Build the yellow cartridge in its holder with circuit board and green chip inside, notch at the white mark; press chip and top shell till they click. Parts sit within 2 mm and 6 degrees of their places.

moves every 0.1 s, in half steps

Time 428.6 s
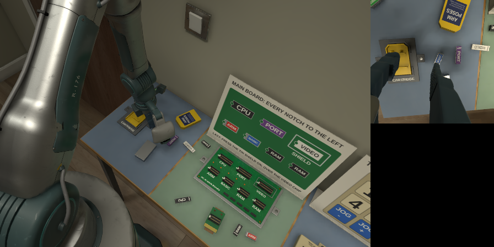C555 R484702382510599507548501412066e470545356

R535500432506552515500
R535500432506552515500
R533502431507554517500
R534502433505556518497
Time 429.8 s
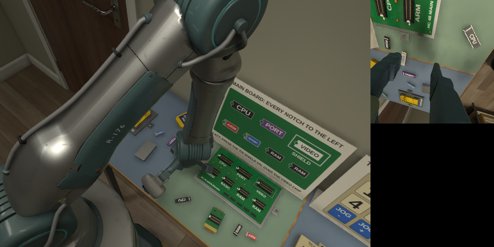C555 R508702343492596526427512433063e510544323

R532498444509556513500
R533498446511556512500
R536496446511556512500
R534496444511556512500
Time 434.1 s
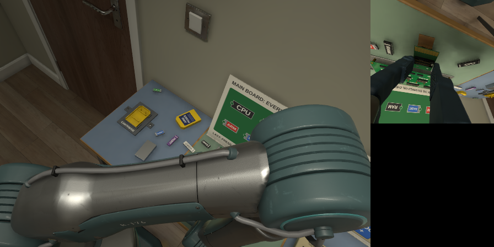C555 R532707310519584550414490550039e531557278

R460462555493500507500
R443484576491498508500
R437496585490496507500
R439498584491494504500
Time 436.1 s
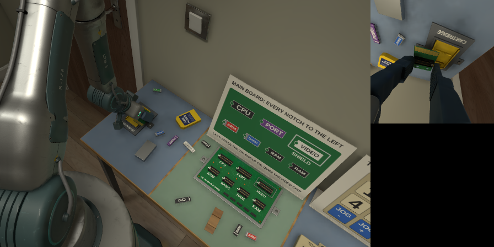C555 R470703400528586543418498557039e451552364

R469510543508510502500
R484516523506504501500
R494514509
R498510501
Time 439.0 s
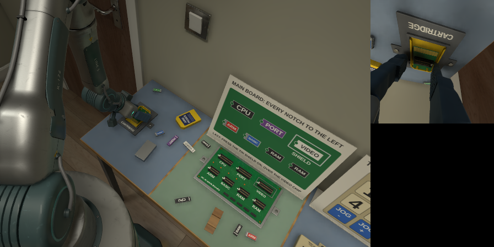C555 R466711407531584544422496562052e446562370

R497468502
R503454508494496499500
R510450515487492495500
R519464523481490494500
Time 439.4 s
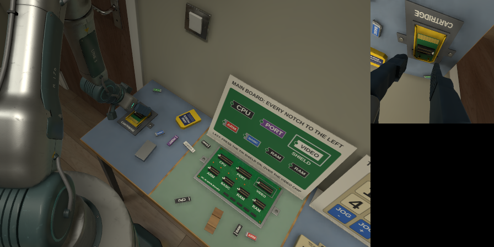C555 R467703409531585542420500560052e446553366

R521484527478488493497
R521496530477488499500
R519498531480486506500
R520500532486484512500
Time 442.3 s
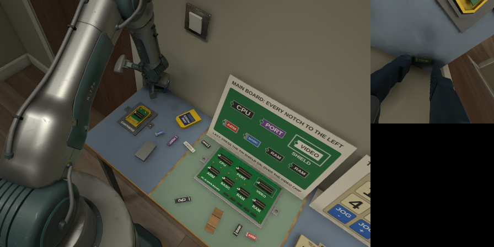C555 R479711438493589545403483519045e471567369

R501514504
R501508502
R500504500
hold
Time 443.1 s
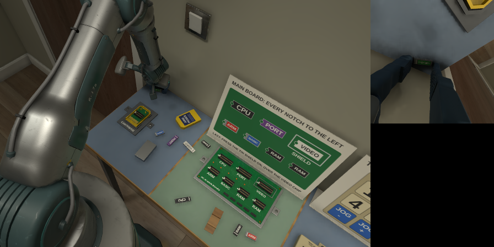C555 R480714439493589545403483519043e472570370

hold
hold
hold
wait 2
R496484491
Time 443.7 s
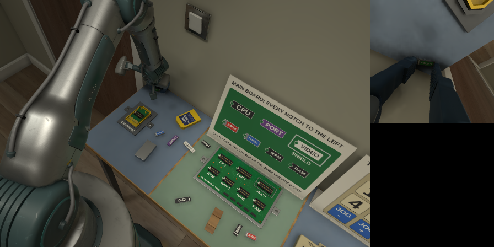C555 R480714439493589545403483519034e472570370

R490468485
R478452469502492499500
R470448453502480499500
R471460447502462496500
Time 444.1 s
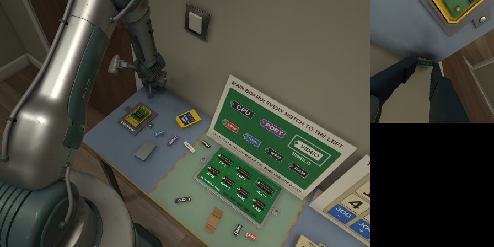C555 R475704432489588546402484508034e470561366

R475478447502446496500
R479492449503440498500
R480498450503438498500
R481498452503438498500
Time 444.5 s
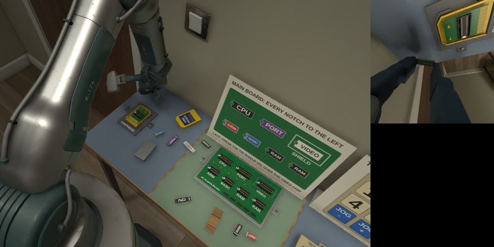C555 R470702422473588540408488464034e474557362

R482498454503440498500
R486498456503440498500
R488498458503438498500
R490498461503438498500
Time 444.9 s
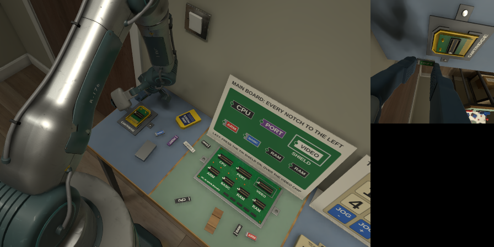C555 R468702414460587528430491430034e478558361

R492498464503440498500
R492496467503440498500
R494496467502440496500
R496496469502440496500
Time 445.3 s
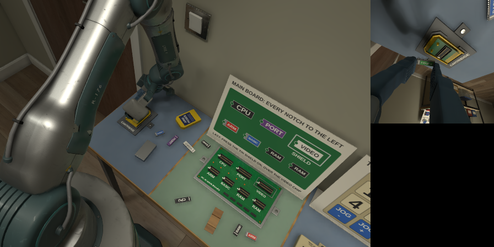C555 R466702406452588508474494404034e480559362

R498498472502440496500
R501498473499440496500
R503498473498440494500
R504498478497440492500
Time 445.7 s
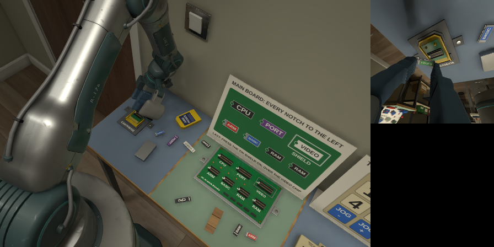C555 R466702401456589486520494402034e477562364

R504498478495440493500
R507500478493440493500
R508504480493442493500
R507506483493446493500
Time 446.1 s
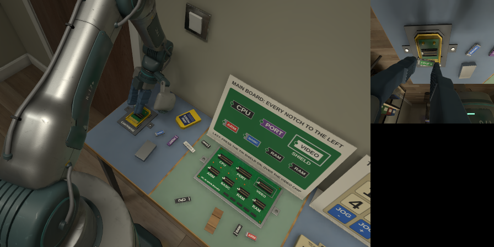C555 R468702397470589467556489418034e471565368

R509508484493452493500
R508512490493464493500
R507514495495476496500
R506514498498488497500
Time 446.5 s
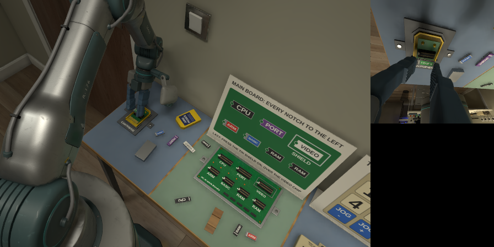C555 R470706396485588455577482439034e466569371

R503510498499496498500
R502504499
hold
hold
hold
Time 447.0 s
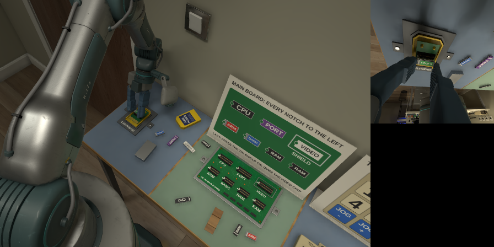C555 R470707396486588455578481440034e466571372

R501506497501500502500
R501512497501498504500
R502512499
R502508499
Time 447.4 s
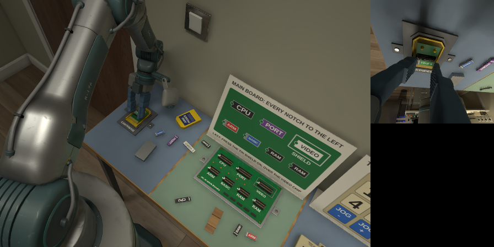C555 R470709396484588455579484441034e467573372

R501508497
hold
hold
R501498497
R501494497499502498500
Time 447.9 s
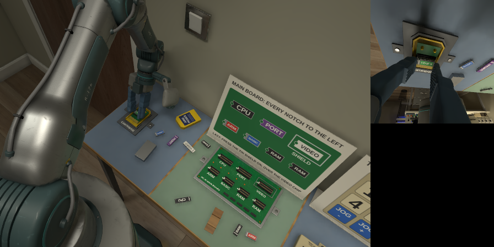C555 R470709396484588455579484440034e467573372

hold
R501500497500502500500
R501504497
R501506497
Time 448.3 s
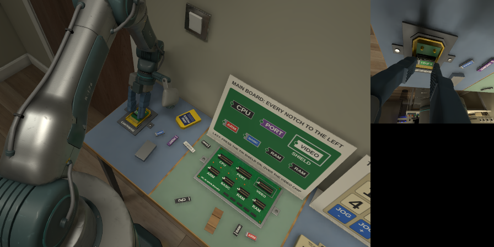C555 R470709396484588455578484439034e467573372

R501508497
hold
hold
R501498497
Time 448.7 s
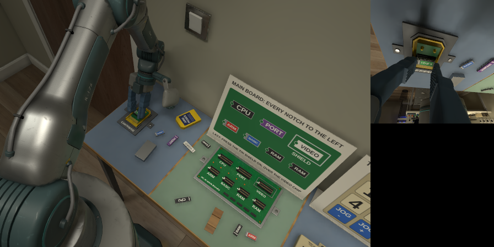C555 R470709396483588456578484439034e467573372

R499494496
R499496496499502498500
R499502496
R499504496
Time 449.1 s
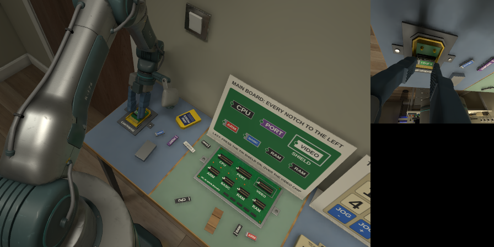C555 R470709396483588455577484439034e467573372

R499506496
R499508496
hold
hold
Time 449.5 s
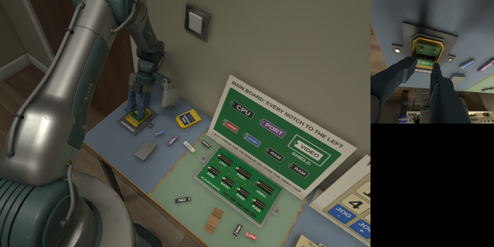C555 R470709396483588456577484439034e467573372

R499498496
R499494496
R501496497
R502502499
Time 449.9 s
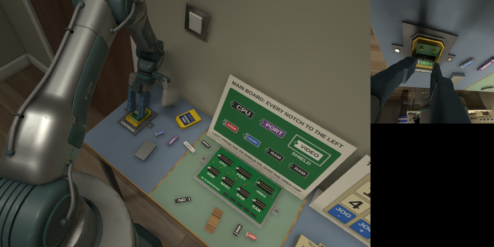C555 R470709396484588455577483439034e467573372

R501504497
R501506497
R501508497
hold
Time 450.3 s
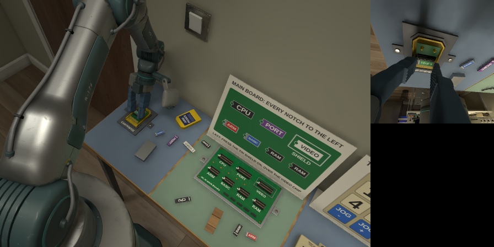C555 R470709396483588456578484439034e467573372

hold
R501498497
R501492497
R501488497
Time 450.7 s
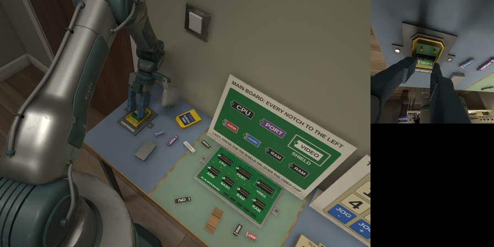C555 R470708396484588455577483439034e467573372

R501486497
R501488497
hold
R501496497
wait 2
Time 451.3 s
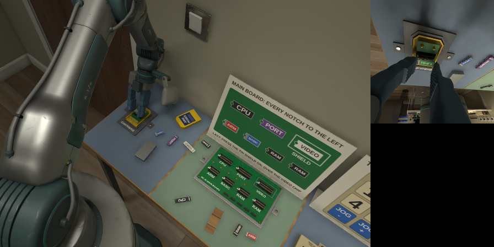C555 R470707396484588455577483439034e467571372

R501506497
R499514496498500501500
R499514496
R499508498
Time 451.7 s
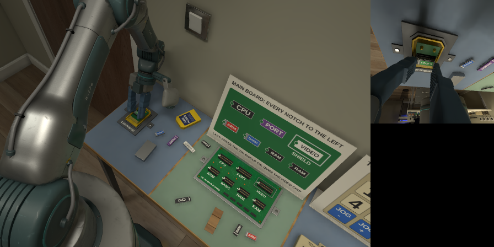C555 R470709396483587454578483439034e467573372

R499508498
hold
hold
R502500499
R500494500
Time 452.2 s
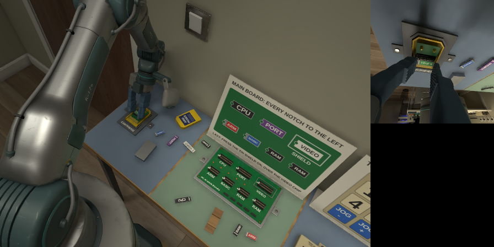C555 R470709396483587454578483439034e467574372

R500496500
R499502498
R501506497
R501508497
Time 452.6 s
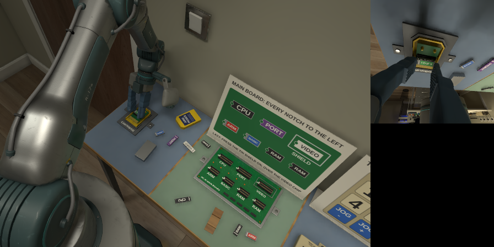C555 R470709396483588455578484439034e467574373

hold
hold
R501500497499502498500
R499494496
R499496496499502498500
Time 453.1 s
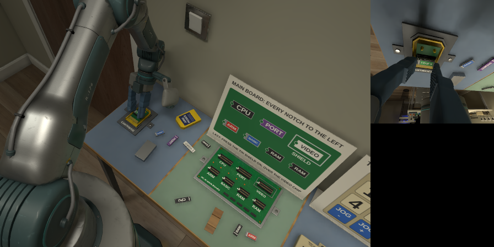C555 R470709396483587455577483438034e467574372

R499502496
R501506497
R501508497
hold
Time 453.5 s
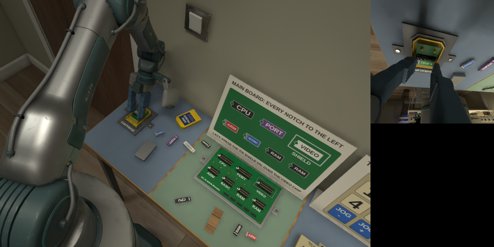C555 R470709396482588455577484438034e467574373

hold
R501502497
R502498499
R502502499
R501506497
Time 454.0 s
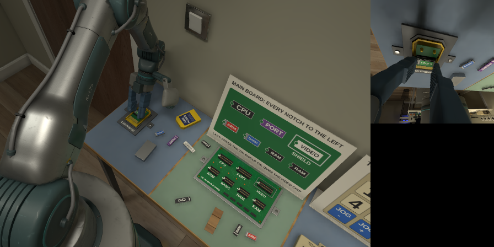C555 R470709396483587454577483438034e467574373

hold
hold
R501506497
R499510496
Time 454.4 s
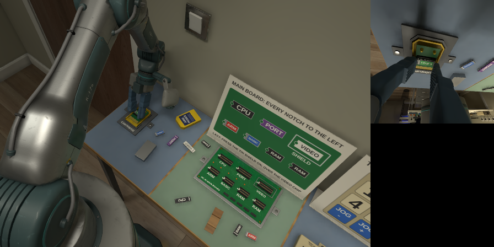C555 R470710396483587455577483438034e467574373

R499514496
R499518496
R499518496
R499520496
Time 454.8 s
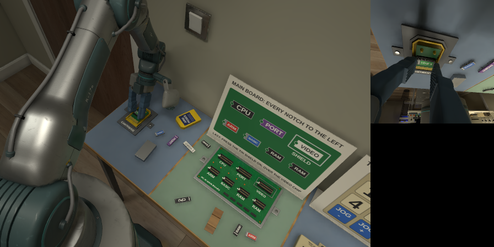C555 R470710396482588455577484438034e468575373

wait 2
R499512496
R499502496
R499496496
R499490496
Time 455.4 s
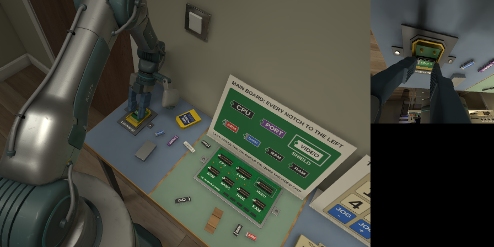C555 R470710397483587455577483438034e467574373

R499490496
hold
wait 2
R501496497
hold
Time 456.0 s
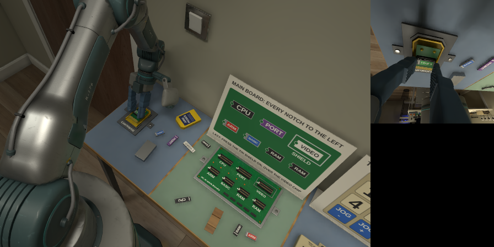C555 R470709396483587454577483438034e467574373

R502496499
R502496499
hold
hold
R501500497503500501500
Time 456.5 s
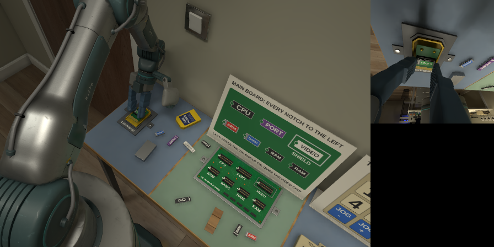C555 R470709396483587455577483438034e467573372

R499504496504498499500
R501504494504498499500
R499502496504500499512
R501500497
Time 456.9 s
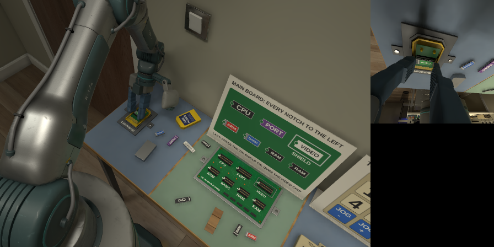C555 R470710396483589457577485438044e467573372

hold
hold
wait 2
R502484496
R505468494
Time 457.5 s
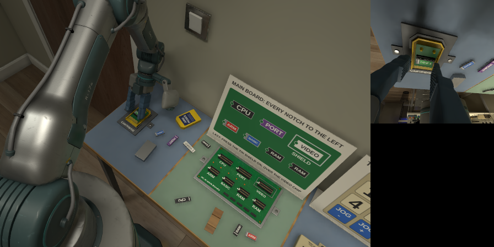C555 R470710396483589457577485438046e467572372

R514454493503500493500
R525452495504500485505
R541466496506500474500
R554484494509500467506
